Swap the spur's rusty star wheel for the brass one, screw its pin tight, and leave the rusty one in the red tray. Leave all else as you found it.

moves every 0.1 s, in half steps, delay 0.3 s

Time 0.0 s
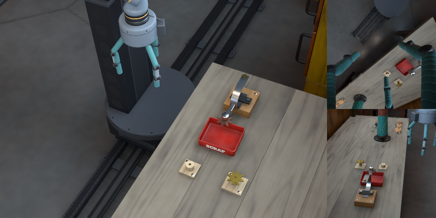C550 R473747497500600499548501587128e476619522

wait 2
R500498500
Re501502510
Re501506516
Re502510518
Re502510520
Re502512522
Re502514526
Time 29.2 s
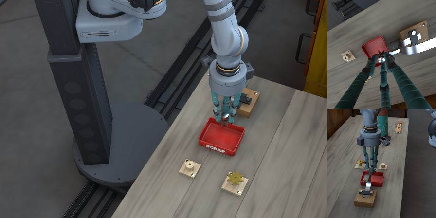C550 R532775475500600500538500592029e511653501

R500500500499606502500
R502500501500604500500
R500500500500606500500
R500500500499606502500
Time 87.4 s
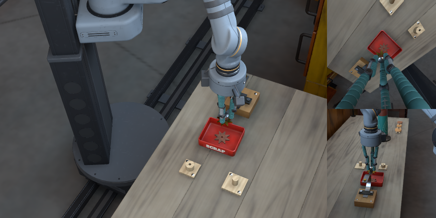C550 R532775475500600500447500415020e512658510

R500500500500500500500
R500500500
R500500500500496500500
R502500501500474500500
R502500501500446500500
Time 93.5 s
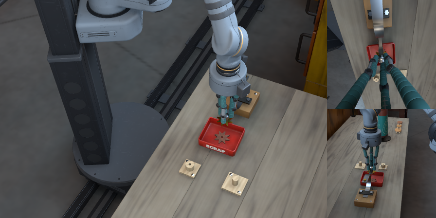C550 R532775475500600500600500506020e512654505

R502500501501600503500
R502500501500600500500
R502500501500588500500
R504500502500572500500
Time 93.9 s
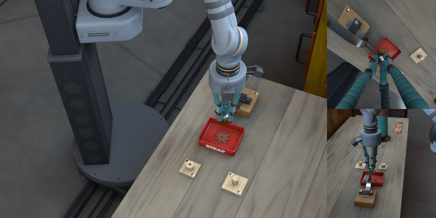C550 R532775475500600500577500436020e512656506

R504500502500556500500
R504500502500546500500
R504500502500536500500
R504500502500528500500
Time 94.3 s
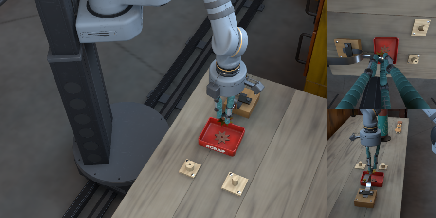C550 R532775475500600500522500402020e512657508

R504500502500516500500
hold
hold
R500500500500500500500
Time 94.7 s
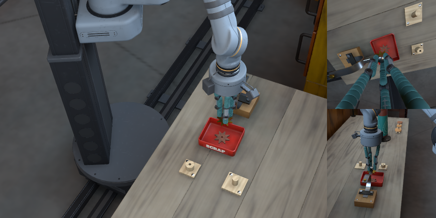C550 R532775475500600500492500400020e512657509

hold
hold
hold
R500500500500500500512
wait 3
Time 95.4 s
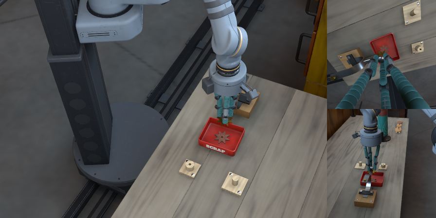C550 R532775475500600500492500400020e512657509

hold
R502492501500502500500
R504478502500502500540
R503458499496500498540
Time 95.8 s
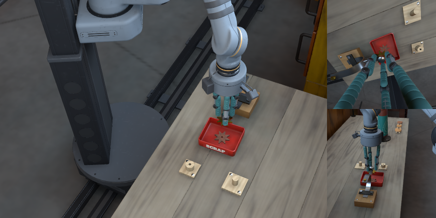C550 R532775475500600500491500400032e512657509

R501440498490500493540
R502426495481500489540
R505416493475500487540
R507416490476500485540
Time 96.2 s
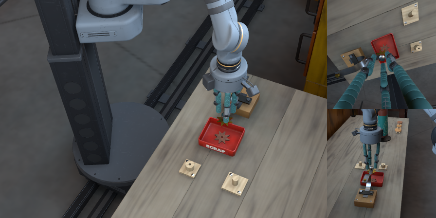C550 R532769474501600498491498400040e510651514

R508422486478500486538
R506434485481500489500
R506448487484500493500
R506462492487500494500
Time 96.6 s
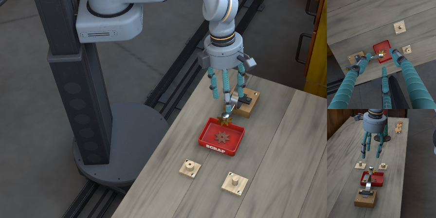C550 R533753473511598482490483402071e504643527

R504474495492500494500
R502486496
hold
R501500498
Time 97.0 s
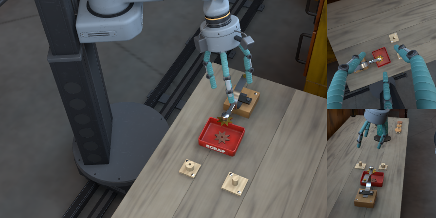C550 R534740471518593469488471405100e498638538

hold
hold
hold
hold
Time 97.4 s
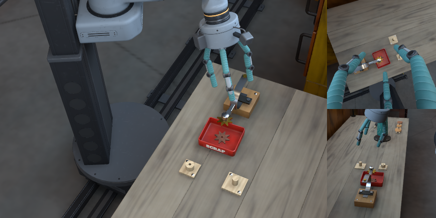C550 R535739470519593468488470405099e498638538

hold
hold
hold
hold
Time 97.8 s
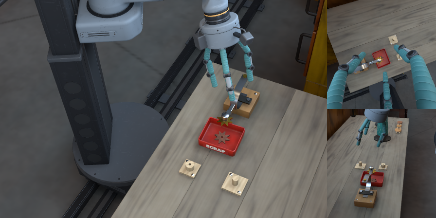C550 R535739470519593468488470405100e498638538

hold
hold
hold
hold
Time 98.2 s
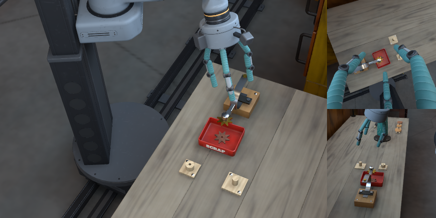C550 R535739470519593468488470405100e498638538

done
